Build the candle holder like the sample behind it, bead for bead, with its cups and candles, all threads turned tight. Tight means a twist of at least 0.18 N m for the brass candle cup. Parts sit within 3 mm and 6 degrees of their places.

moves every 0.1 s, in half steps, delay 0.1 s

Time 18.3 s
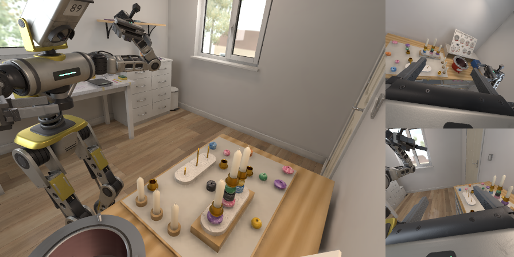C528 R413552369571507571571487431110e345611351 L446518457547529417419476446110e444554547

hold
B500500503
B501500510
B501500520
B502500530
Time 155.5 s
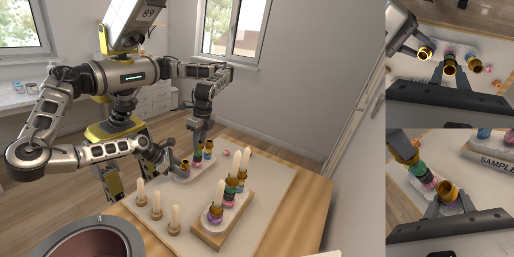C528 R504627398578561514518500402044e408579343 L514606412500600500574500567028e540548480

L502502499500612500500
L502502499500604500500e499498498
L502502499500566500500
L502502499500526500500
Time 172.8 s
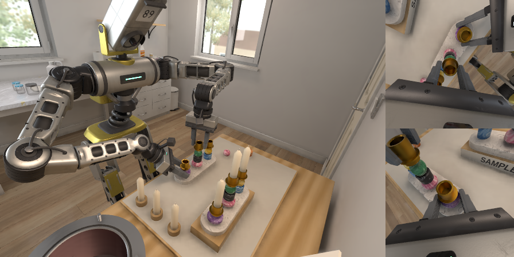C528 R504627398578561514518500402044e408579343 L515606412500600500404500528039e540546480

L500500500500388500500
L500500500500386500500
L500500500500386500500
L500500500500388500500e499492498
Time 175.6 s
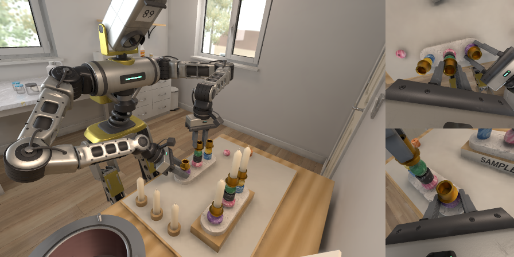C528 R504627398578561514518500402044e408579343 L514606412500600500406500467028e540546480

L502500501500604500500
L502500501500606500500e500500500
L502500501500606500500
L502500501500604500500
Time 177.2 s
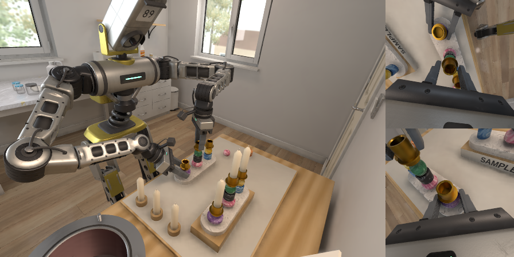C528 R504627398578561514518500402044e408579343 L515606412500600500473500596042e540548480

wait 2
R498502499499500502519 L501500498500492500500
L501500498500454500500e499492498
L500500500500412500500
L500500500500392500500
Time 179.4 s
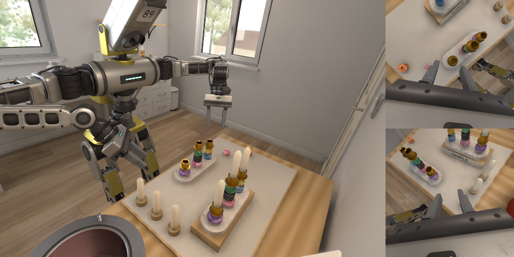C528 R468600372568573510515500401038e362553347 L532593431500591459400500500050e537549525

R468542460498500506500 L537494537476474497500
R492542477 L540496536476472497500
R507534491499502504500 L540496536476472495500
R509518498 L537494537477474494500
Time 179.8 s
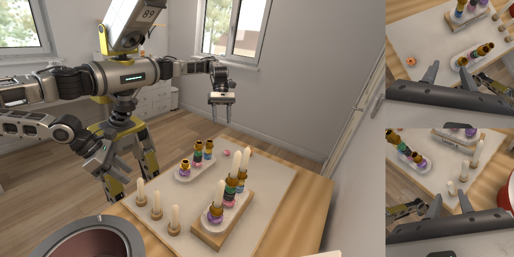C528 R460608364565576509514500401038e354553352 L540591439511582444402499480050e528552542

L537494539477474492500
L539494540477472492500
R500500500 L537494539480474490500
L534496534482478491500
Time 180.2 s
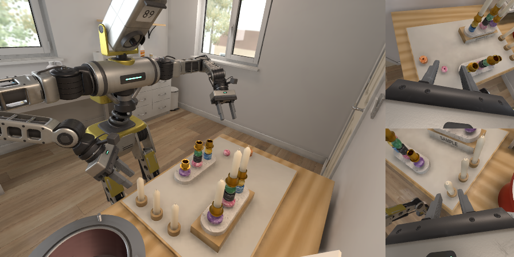C528 R461610364564576509514500401038e356554350 L548590447527571435408499461050e518552554

L527496528486482492500
L514498516491488495500
hold
hold
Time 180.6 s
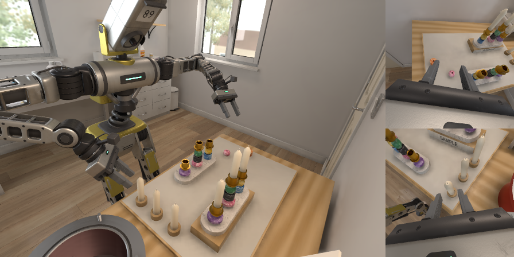C528 R461610364564576509514500401038e356554350 L554589453540561432414499449050e510551559

hold
R512516501
R524530503
R534540505
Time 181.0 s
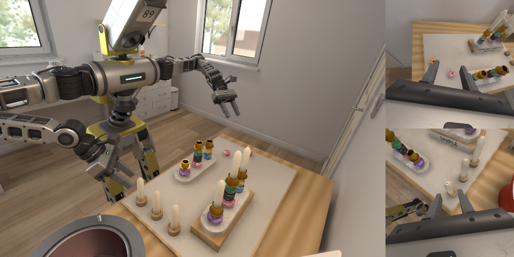C528 R462611364564576508513500401038e357554349 L554589453540561432414499449050e510551559

R534540505
R528534504
R520524502e529502485
R510514501
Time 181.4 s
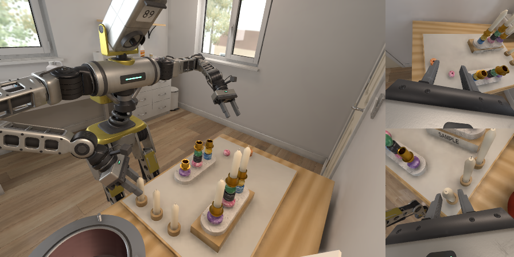C528 R469619365564576509514500401038e366557345 L554589453540561432414499449050e510551559

R504504501500498500500
hold
hold
hold
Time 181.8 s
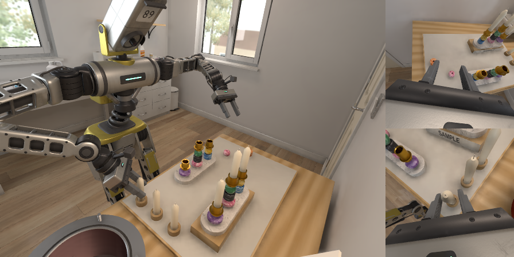C528 R470621365564577509514500401038e369556343 L554589453540561432414499449050e510551559

R500500500500500500461
hold
hold
hold
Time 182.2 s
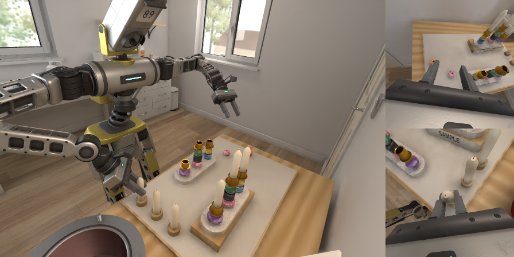C528 R470621365564576509515500401020e369556343 L554589453540561432414499449050e510551559

R500490500
R500474500
R503450503
R507430510
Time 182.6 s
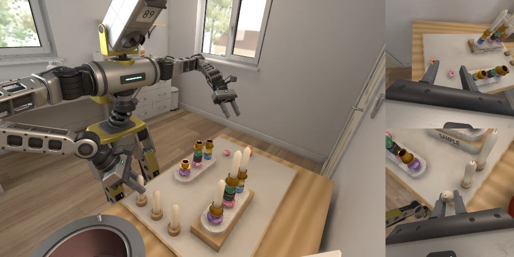C528 R470617365564577509514500401020e368556344 L554589453540561432414499449050e510551559

R518420524500502500500
R530420540
R541426555 L502500501
R549436564e582476475
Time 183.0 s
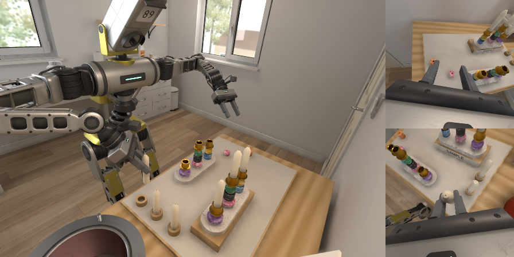C528 R475601371564577509513500401020e371553342 L554589453540561432414499449050e510551559

R553446569e600470478 Le500506500
R556452574e608470485
R558460576e616472495
R558466576500502500500e621466507
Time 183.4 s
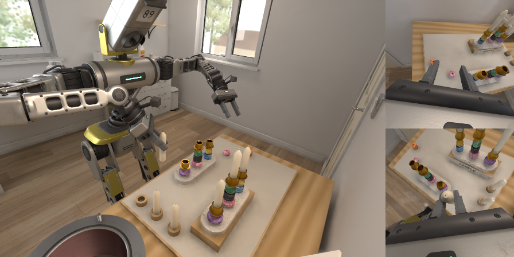C528 R487589386564577509514500401020e391547338 L554589453540561432414500449050e510552559

R559472579
R560476581
R560484581
R560492581
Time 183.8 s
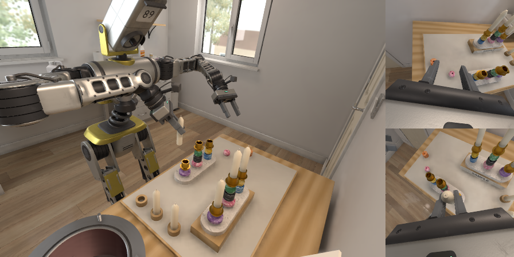C528 R500583403563577508513500401019e418541341 L554589453540561432414500449050e510552559

R557506578e598492550
R551522570e583498550
R538532550501502498500e560512538
R520536526
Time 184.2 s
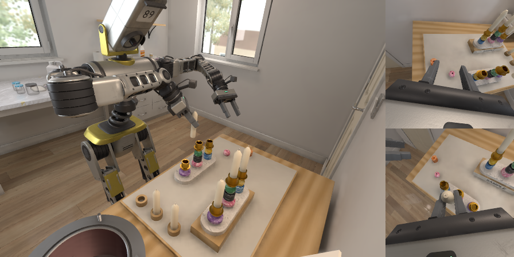C528 R512586419563577508512500401019e439539351 L554589453540561432414499449050e510552559

R507530510
hold
hold
hold
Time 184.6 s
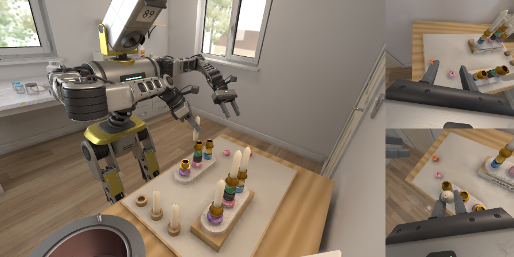C528 R513591421564576507512500401019e444543354 L554589453540561432414499449050e510552559

R519500507
R541500516
R556502522
R560504523
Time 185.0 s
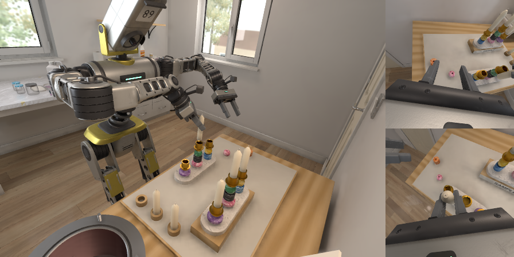C528 R519591424564577507512500401019e447543356 L554589453540561432414499449050e510552560

R550508520
R536512514
R517514507500500500500
R504514501
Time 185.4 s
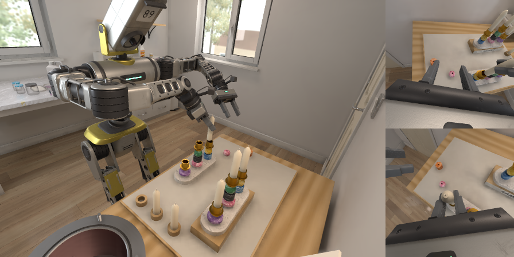C528 R529593427564577507512500401019e453545363 L554589453540561432414499449050e510552560

R500514500
R500514500
R500508500
hold
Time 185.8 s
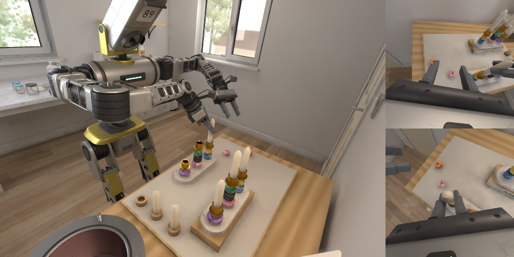C528 R529596427564576507512500401019e454547363 L554589453540561432414499449050e510552560

hold
R498510499
R498520499e499504498
R498520499
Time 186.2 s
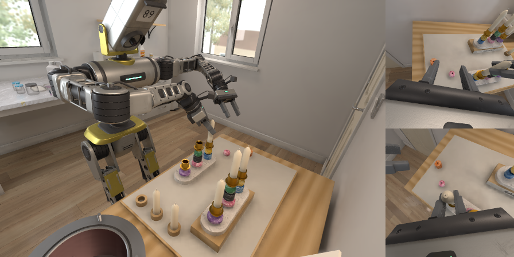C528 R529597427564576508512500401019e454548363 L554589453540561432414499449050e510552560

R498514499
R498508499
R498504499499500502519
R498502499
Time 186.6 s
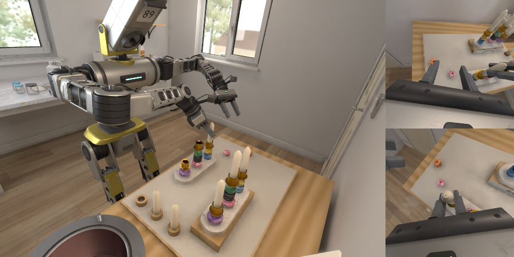C528 R529600427564576508512500401019e454549363 L554589453540561432414499449050e510552560

hold
hold
R498498499
R480492497
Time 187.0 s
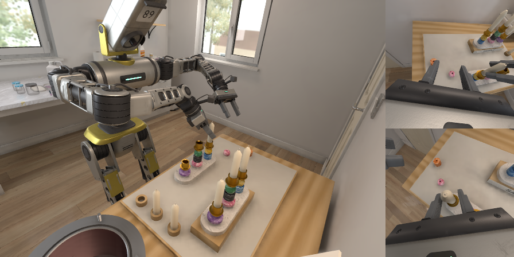C528 R529600427564577507512500401038e454549363 L554589453540561432414499449050e510552560

R457484492
R435480480
R422480466
R426490446e433486444
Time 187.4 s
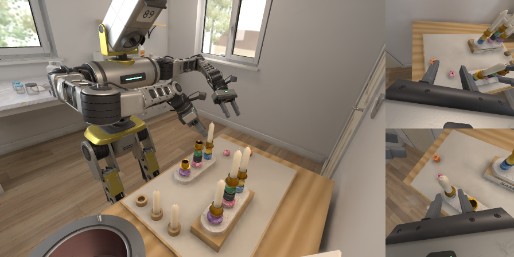C528 R518597424564577508512500401038e450547359 L554589453540561432414499449050e510552560

R436504430e419492440
R453514422500508500500
R467516424500518500500
R477516433500530500500
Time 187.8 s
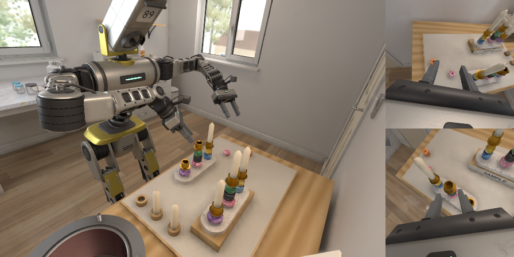C528 R506597410564576505508500400038e434546347 L554589453540561432414499449050e510552560

R483514441500536500500
R484512446499538498500
R482512447499538498500e489506495
R480512447501538498500
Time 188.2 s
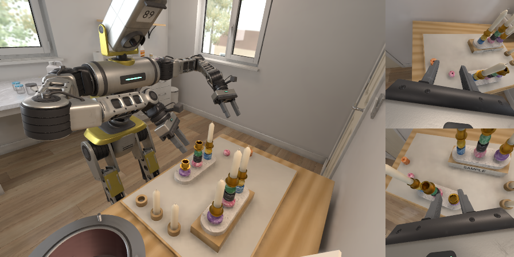C528 R502600397564576488482500402038e428549344 L554589453540561432414499449050e510552560

R477510448500538500500
R475508449498540499500
R473508449498538499500
R463510440498530499500
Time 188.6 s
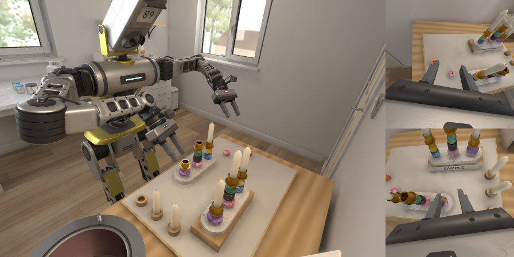C528 R497602386559575470455500411038e425551343 L554589453540561432414499449050e510552560

R451510430500522500500e434502477
R441508423500512500500e401496474
R435508421e377496478
R436512424e373502487
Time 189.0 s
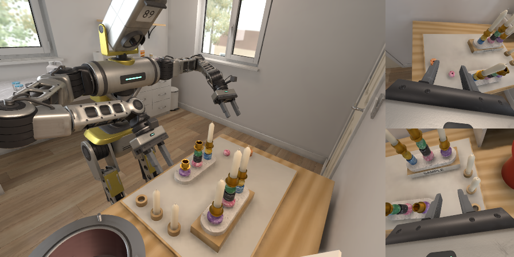C528 R485604371554575462443500418038e412552339 L554589453540561432414499449050e510552560

R444518432e386504499
R470524450
R495526467
R502518484
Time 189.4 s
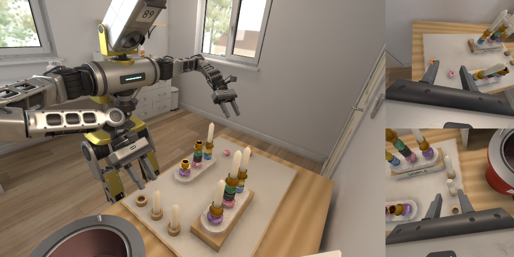C528 R476609358555575462443500418038e389553338 L554589453540561432414499449050e510552560

R502506494
hold
hold
R512514493
R525528486
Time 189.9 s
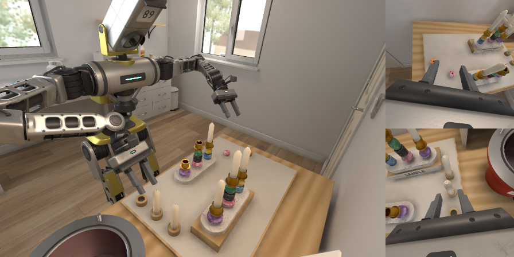C528 R476610357554575462443500418038e388554338 L554589453540561432414499449050e510552560

R530538481
R530540481
R525534484499500498500
R518524488
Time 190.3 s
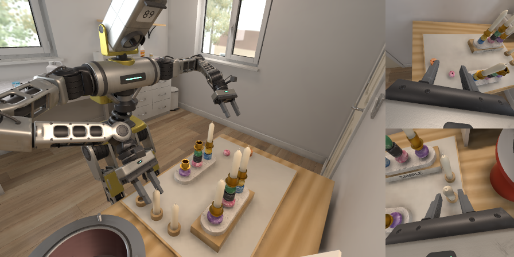C528 R482617353554575462443500418038e393557338 L554589453540561432414499449050e510552560

R510512494500500500500
R503504497
hold
hold
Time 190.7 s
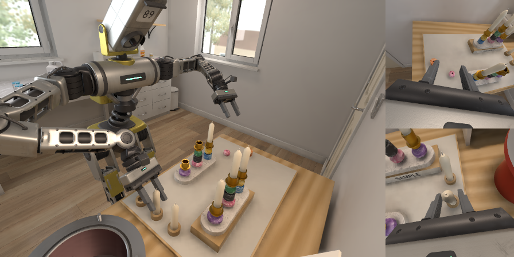C528 R485621351555575462443500418038e395558338 L554589453540561432414499449050e510552560

R500500500500500500461
hold
hold
hold
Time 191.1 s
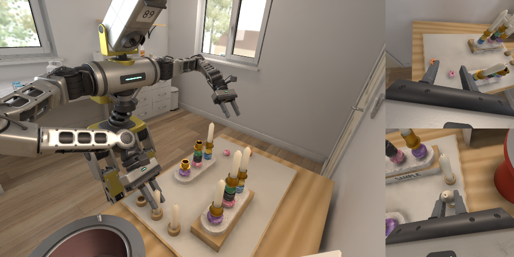C528 R485621351555575462443500418020e395558338 L554589453540561432414499449050e510552560

R500496500
R500480500
R501458502e495472496
R503434513500494500500
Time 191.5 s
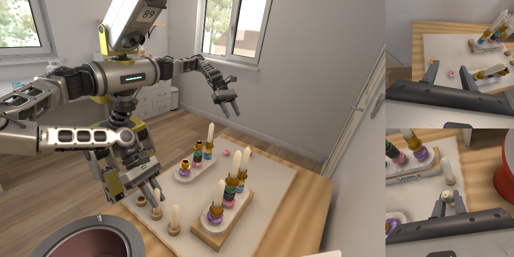C528 R485618351555575462443500418019e395558338 L554589453540561432414499449050e510552560

R507416527500486500500
R515416552500478500500
R521424574500474500500
R524438592500472500500e545462502
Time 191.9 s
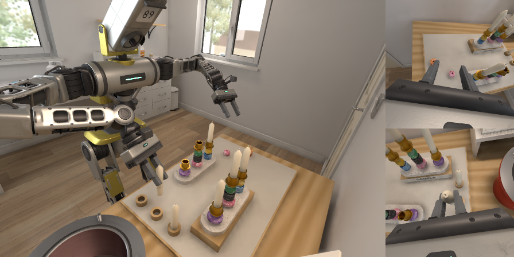C528 R487601359559574469453500412019e394550338 L554589453540561432414500449050e510552560

R526450601500472500500
R527460605500472500500
R526468607500472500500
R526472607500470500500e578474520
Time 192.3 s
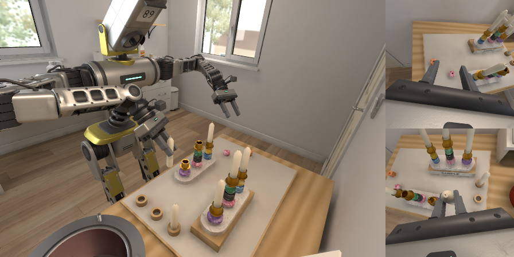C528 R493591381564574481472499404019e406543338 L554589453540561432414500449050e510552560

R526474609502470501500e580474527
R525478603502474501500e579478530
R524482594501476498500e570482530
R517486571501482498500e553486527
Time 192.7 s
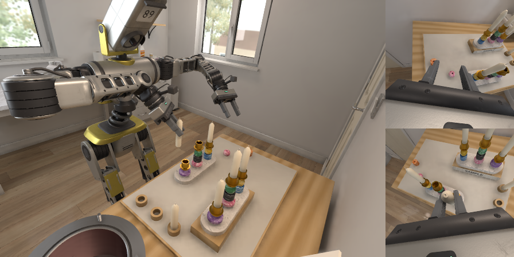C528 R498586403566575495492500400019e424538343 L554589453540561432414500449050e510552559

R511492549500488500500
R506496524500494500500
hold
hold
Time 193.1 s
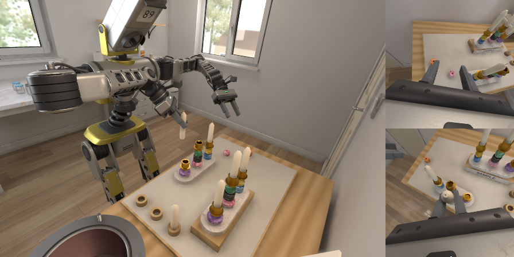C528 R500584413567574500500499400019e432536348 L554589453540561432414499449050e510552559

hold
R523500500
R546500500
R560504500
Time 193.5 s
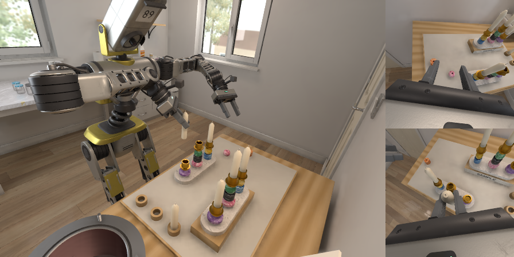C528 R504584412567574500500500400019e433536348 L554589453540561432414500449050e510552560

R565506499
R554510501
R537512500
R519514499
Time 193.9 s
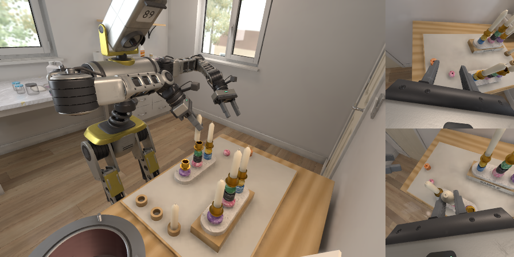C528 R516586412567575500500500400019e440538352 L554589453540561432414499449050e510552560

R506514500e504506501
R500514500e502504501
R499512502e501504498
R498508501502498501500e497502497
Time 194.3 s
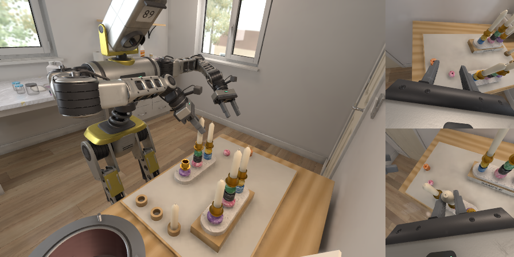C528 R517589412567574500500500400019e441540353 L554589453540561432414500449050e510552560

hold
R501500498500500500500
hold
R500502500
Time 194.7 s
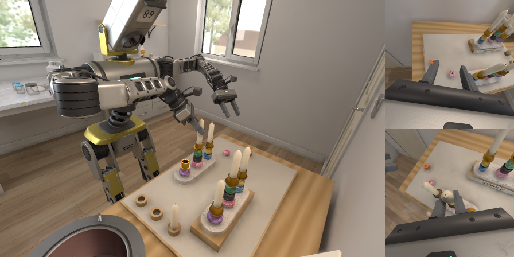C528 R517589412567574501501500400019e441540352 L554589453540561432414499449050e510552560

R500510500
R500518500
R500518500
R500514500
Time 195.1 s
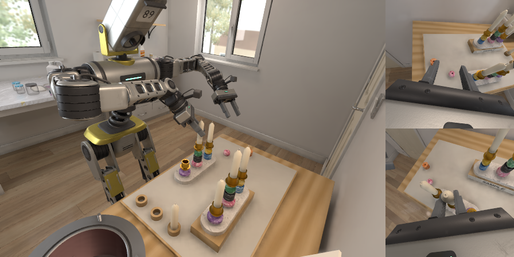C528 R517592412567574500500500400019e441541352 L554589453540561432414499449050e510552560

hold
R500504500500500500520
hold
hold
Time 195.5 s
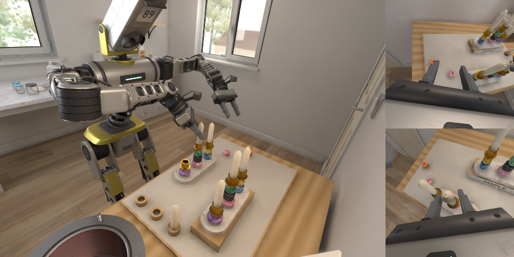C528 R517593412567574500501500400039e441543352 L554589453540561432414499449050e510552560

hold
R496498501
R479492500500502500500
R461486497500504500500
R444482493501510498500
